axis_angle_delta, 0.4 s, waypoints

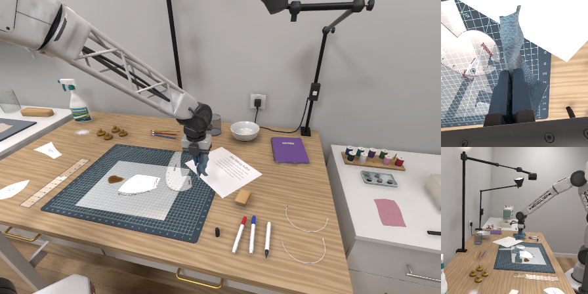R 647 205 121, 1 0 -100, 74 -68 1, 2. Camera 384 -425 624, 41 73 -55, 86 -51 -3

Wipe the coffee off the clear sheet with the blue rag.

position: -8.3 6.2 0.1; rotation: 0.28 0.57 -0.77 0.8; gripper: 0.4
